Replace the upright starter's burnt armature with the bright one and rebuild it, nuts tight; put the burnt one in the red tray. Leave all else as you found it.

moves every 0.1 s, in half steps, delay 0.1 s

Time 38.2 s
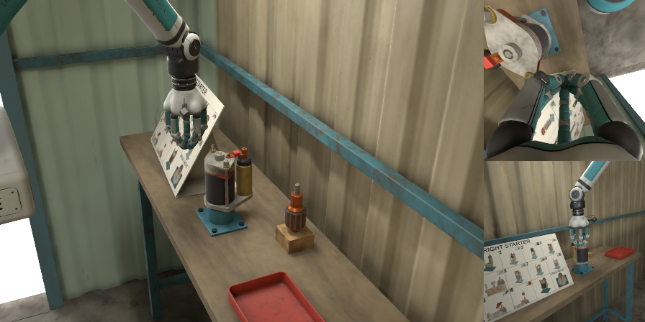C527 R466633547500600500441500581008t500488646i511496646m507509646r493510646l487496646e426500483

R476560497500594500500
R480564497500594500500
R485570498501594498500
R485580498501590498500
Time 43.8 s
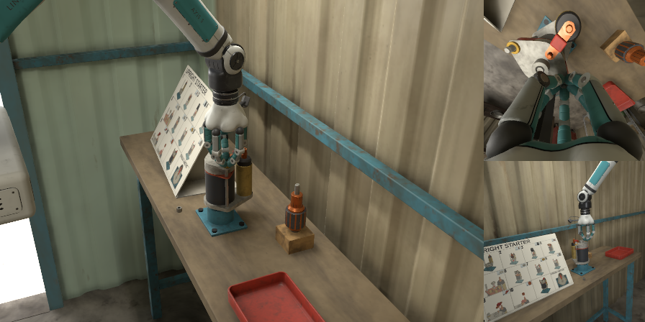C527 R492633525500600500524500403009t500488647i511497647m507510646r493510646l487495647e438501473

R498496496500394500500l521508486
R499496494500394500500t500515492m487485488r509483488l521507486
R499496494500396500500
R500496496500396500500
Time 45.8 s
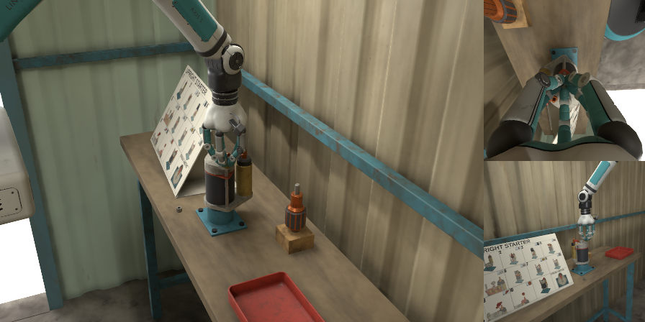C527 R492633525500600500412500548008t500488647i511497646m507509646r493510646l487495647e438501473

R501496498500396500500t500513493i485503491m488487490r508484490l518507489
R501496498500396500500t500505497i494501496m495494496r503493496l508503496
R499496497502398501500t500499500i501500500m500500499r500499500l500499500
R498496499502428501500m500500499r499500500l500499500
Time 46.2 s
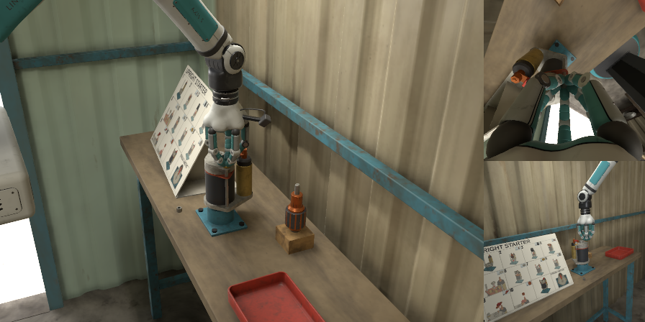C527 R492633525500600500404500471009t500488647i511497646m507510647r493511647l487496648e438501473

R499498497501470498500m500500499r499500500l500500499
R499498497501524498500t500500499i500499499m500500499r499501499l499500499
R498498496500574500500t500498499i501499499m501501499r499502499l498500499
R499498497500598500500t500493499i505497499m503504499r496505499l494498499
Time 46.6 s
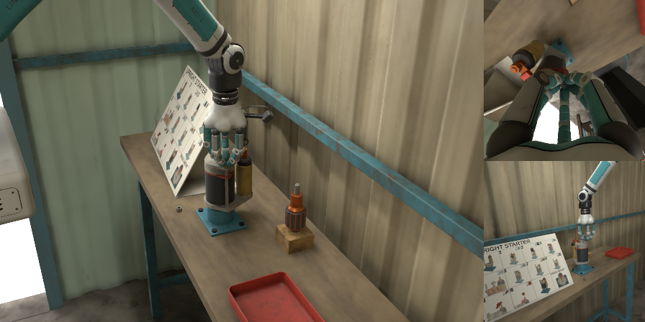C527 R492633525500600500406500465013t500486647i513496646m508511646r491512647l486495647e438501473

R499498497500604500500t500492500i508497500m505507500r495507500l493498500
R499498497500606500500t500494500r496505500l495499500
R498498496500604500500t500498500i504499501m502503501r498502501
R498498496500604500500
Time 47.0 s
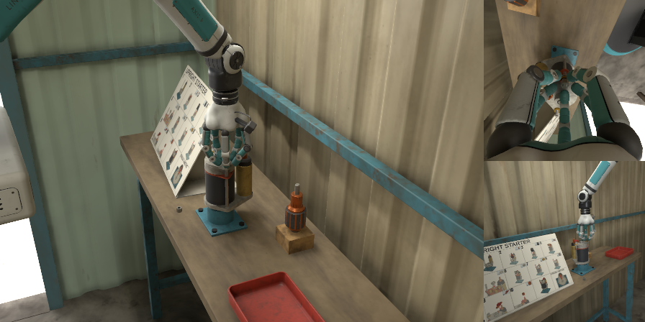C527 R493633525500600500409500542027t500478647i520494646m512517646r487518646l480493647e438501473

R499498497500604500500
R499498497500604500500
R499498497500604500500
R499498497500604500500
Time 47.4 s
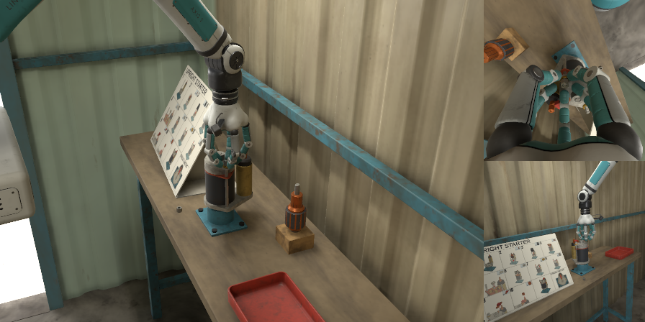C527 R492633525500600500466500594028t500478647i520494646m512517647r487518647l479493647e438501473

R499498497500606500500
R498498496500606500500
R498498496501604498500
R499498497501604498500
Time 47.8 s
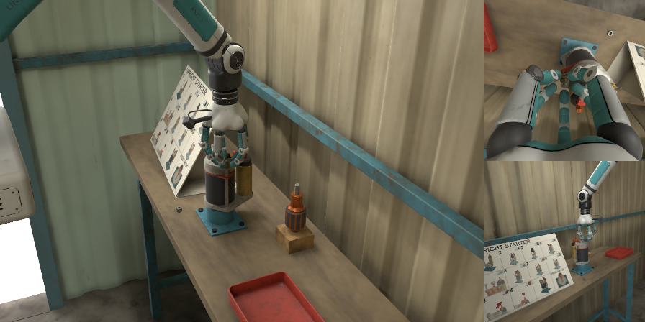C527 R492633525500600499544501590028t500478647i520494646m512517647r487518647l479493647e438501473

R499496497502604501500
R499496497502604501500
R499498497500604500500
R499498497500604500500
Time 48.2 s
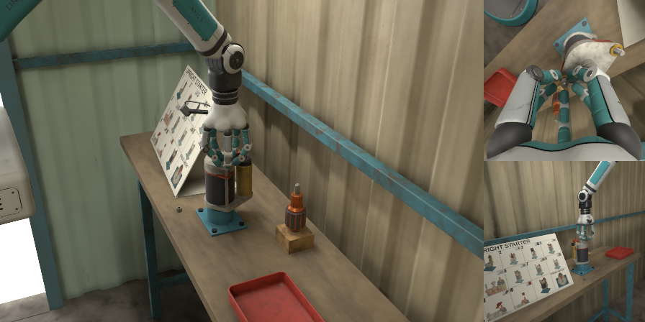C527 R492633525500600500595500532028t500478647i520494646m512517647r487518647l479493647e438501473

R499498497500604500500
R499498497500604500500
R499498497500604500500
R499498497501604498500
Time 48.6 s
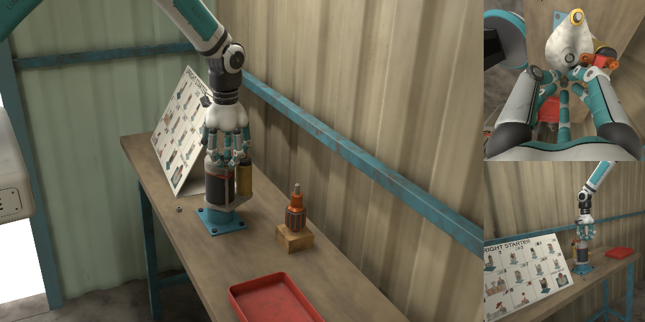C527 R492633525500600499589500455028t500478647i520494646m512517646r487518647l479493647e438501473

R498498496501606498500
R498498496500606500500
R499498497500604500500
R499498497500604500500
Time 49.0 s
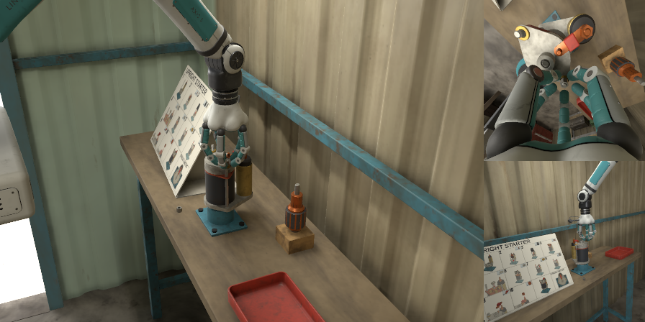C527 R492633525500600500530500405028t500478647i520494646m512517647r487518647l479493647e438501473

R499498497500604500500t500503500i497501500m498498500r502497500l503501500
R499498497501604498500t500505500i496501500m497496500r503496500l505502500
R499498497501588498500t500505500i495501500r503495500
R498498496500548500500t500505500i495501500m497496500r504495500l505502500
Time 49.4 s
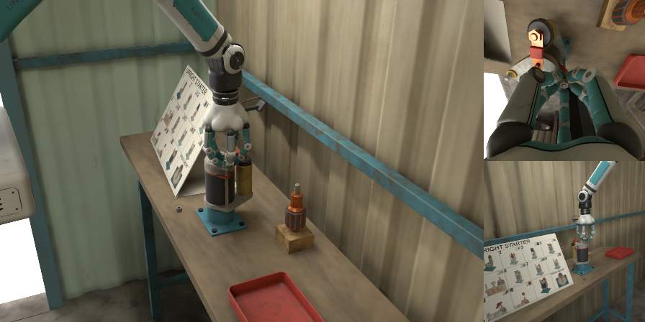C527 R492633525500600500455500411021t500482647i518494647m511515647r489515647l482494647e438501473

Rt500505500i495502500m497496500r504495500l505502500
R499498497t500505500i495502500m497496500r504495500l505502500
Rt500505500i495502500m497495500r504495500l505502500
R499498497500482500500t500501499i498501499m499499499r502498498l502500499
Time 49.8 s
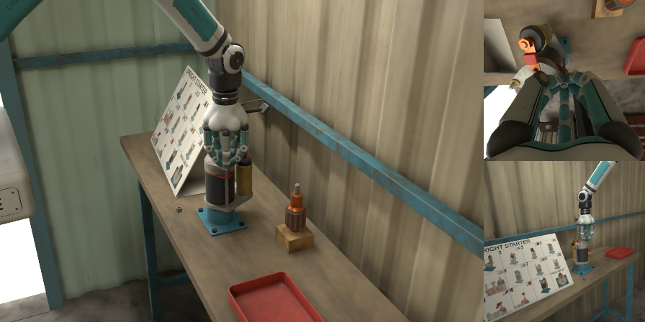C527 R492633525500600500444500417012t500487647i513496647m508512647r492511648l487496647e438501473

R499498497500442500500t500505496i492502495m495493495r506492494l508502495
R499498497500410500500t500511493i485505490m491487490r510486489l515505490
R499498497502398501500t500515491i481506486m488483486r514482485l520507486
R499496497502396501500t500514492i482506488m489483487l519507487
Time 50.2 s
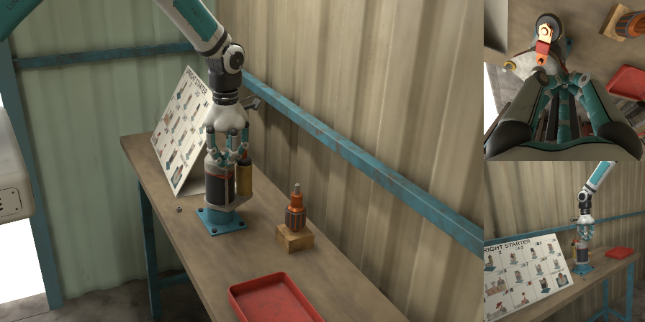C527 R492633525500600499489499401009t500488646i512496646m507511646r492510647l488496647e438501473

R499496497500396500500
R499496497501394498500m489484488l518508488
R499496497500394500500
R499496497500396500500
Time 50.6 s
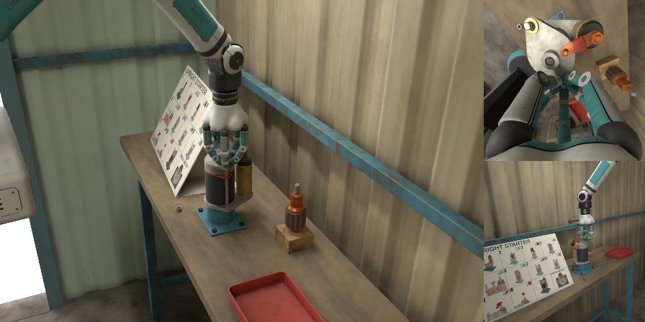C527 R492633525500600500563500423008t500488646i511496646m507510646r492510647l489496646e438501473

R499496497500396500500
R500496496502396501500
R500496496500396500500
R499496497500396500500
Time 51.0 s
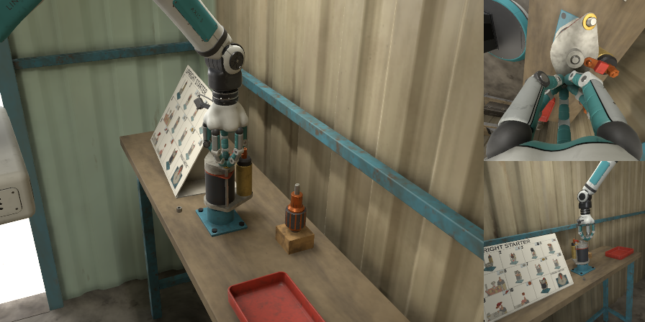C527 R492633525500600500600500490008t500488646i511496646m507510646r492509647l489496646e438501473

R499496497500394500500i482505488r514484487l517509488
R499496497500394500500
R499496497500396500500
R499496497500396500500
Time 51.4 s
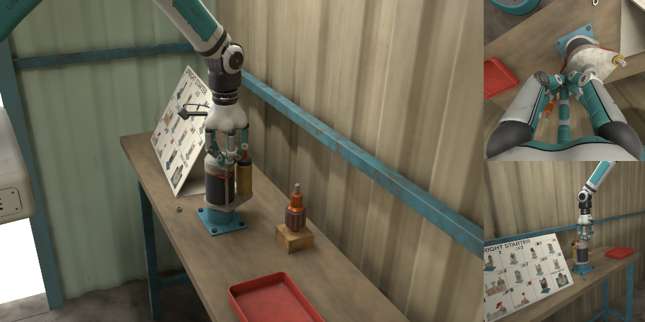C527 R492633525500600500576500565009t500488646i511496646m508510646r492510647l489496646e438501473

R500496496500396500500
R500496496500396500500
R499496497500396500500m487485487r515484486
R499496497500396500500
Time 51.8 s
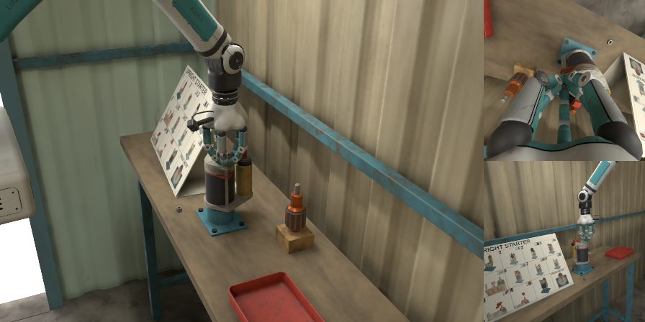C527 R492633525500600500508500600009t500488646i511496646m508510646r492510647l489496646e438501473

R499496497500394500500
R499496497500394500500
R499496497500396500500
R499496497500396500500
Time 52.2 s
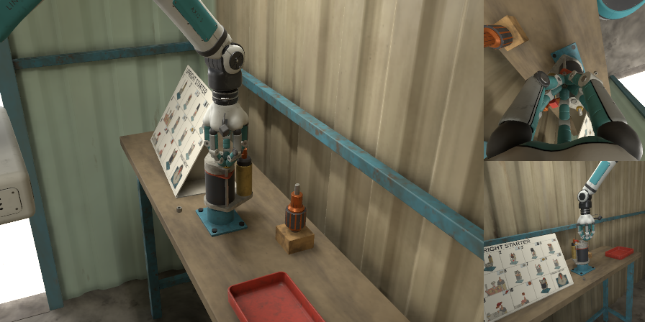C527 R492633525500600500434500575009t500488646i511496646m508510646r493510647l489496646e438501473

R499496497500396500500
R499496497500396500500
R499496497500396500500t500510494i486504491m490488491r511488490l513506491
R499496497501394498500t500503498i495501497m496496497r504496497l505502497
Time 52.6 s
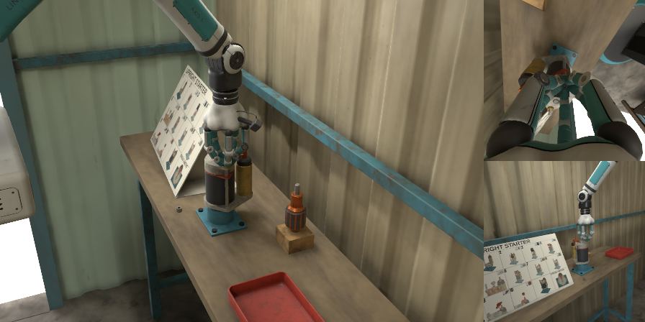C527 R492633525500600500400500506009t500488646i511496646m508510646r493510647l489497646e438501473

R499496497503400499500t500499500i501500500m501500500r500501500l499500500
R499496497500436500500
R499496497500480500500t500499500m501500500r500500499
R498498496500536500500i501499499m500501499r500500499l500500499
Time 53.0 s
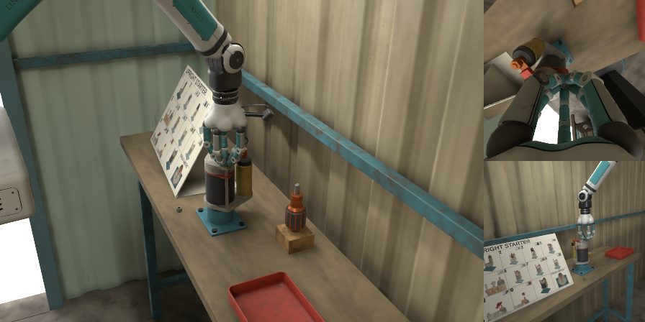C527 R492632525500600500413500450013t500487646i513496646m509512647r491512648l487496647e438501473

R499498494500582500500t500497499i503499499m501502499r499502499l497499499
R499498497500600500500t500494500i507498500m503506500r496506500l493498500
R499498497500604500500t500493500i507498501m504506500r496506500l492497500
R499498497500604500500m503504500r497504500l495498501
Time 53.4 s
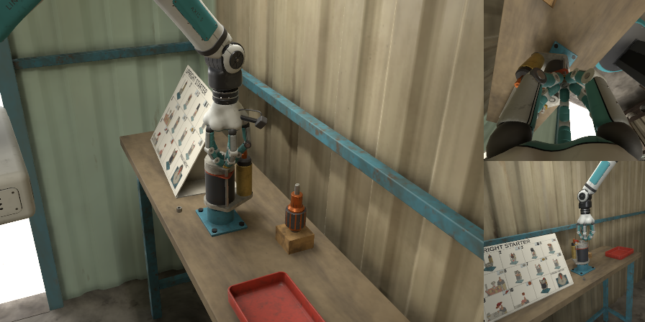C527 R492632525500600500400500507020t500482646i517494646m511515646r489515647l483495646e438500473

R498498496500604500500
R498498496500606500500
R499498497500606500500
R499498497500604500500
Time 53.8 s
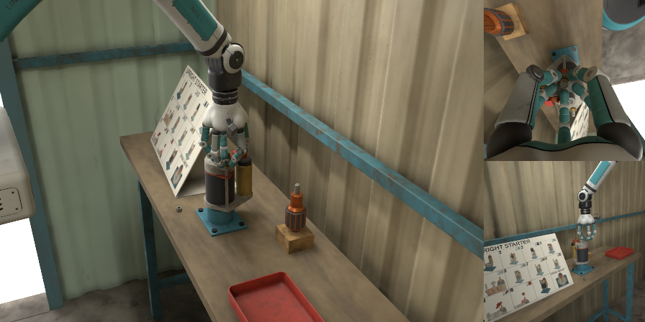C527 R492633525500600500436500576027t500479646i521493647m513517646r487518647l479493647e438500473

R499498497500604500500
R499498497501604498500
R499498497501604498500
R499498497500604500500
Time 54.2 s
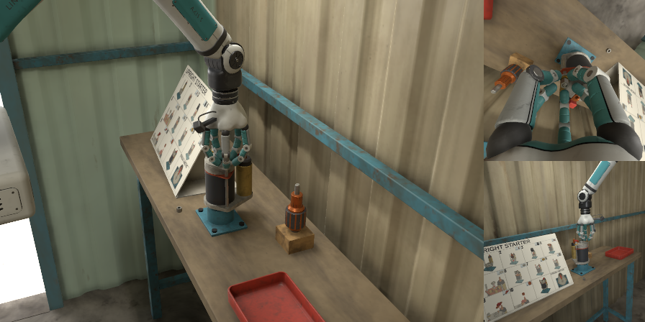C527 R492633525501600500509500600027t500479646i521493647m513517646r487518647l479493647e438500473

R499496497500604500500
R499498497502604501500
R498498496502604501500
R498498496500604500500
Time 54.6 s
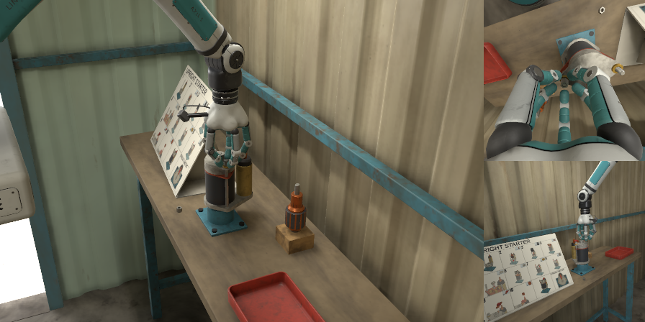C527 R492633525500600500577500563027t500479646i521493647m513517646r487518647l479493647e438501473

R499498497500604500500
R499498497500606500500
R499498497500606500500
R499498497500604500500
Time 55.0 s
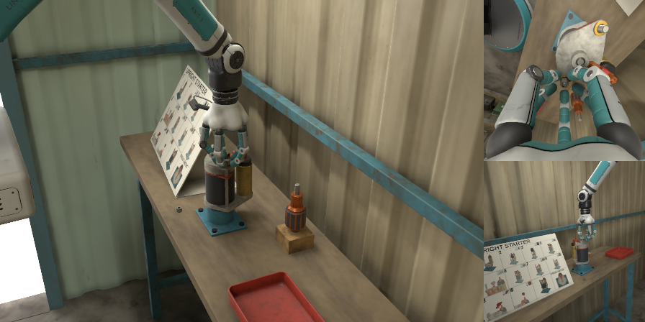C527 R492633525500600500599500489027t500479646i521493647m513517646r487518647l479493647e438501473

R499498497500604500500
R499498497501604498500
R499498497501604498500
R498496496500604500500
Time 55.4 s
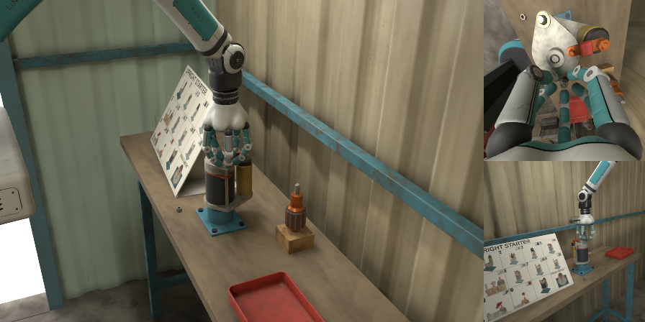C527 R492633525500600500562500421027t500479646i521493647m513517646r487518647l479493647e438501473

R499496497500604500500
R499498497500604500500i499500500
R499498497500604500500t500503500i496501500m498498500r502497500l504501500
R499498497500606500500t500504500i495502500m497497500r503496500l505502500
